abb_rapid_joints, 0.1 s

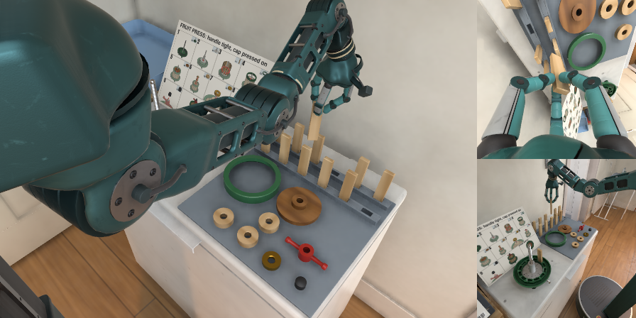R joints -27 60 57 -25 -97 -128, 619 246 257, -10 13 -99, -85 51 15, 9, tips 0 -12 151, 12 7 152, -12 7 152. Torso joints 759. Base. Camera 79 -269 789, 36 61 -71, 87 -50 1
MoveAbsJ [-26.6,60.4,57.2,-24.6,-96.6,-128.4], vmax, fine, tool0;
g_MoveTo 9.5;
Set_thumb [0.0,-11.6,150.8];
Set_index [11.5,6.7,151.8];
Set_middle [-12.4,7.1,151.8];
Set_torso [758.9];
Set_base [0.0,0.0,0.0];

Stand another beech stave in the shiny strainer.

MoveAbsJ [-31.9,59.5,58.7,-21.3,-95.6,-134.0], vmax, fine, tool0;
g_MoveTo 0.0;
Set_thumb [0.0,-6.8,148.5];
Set_index [2.1,0.6,146.7];
Set_middle [-2.3,1.3,146.5];
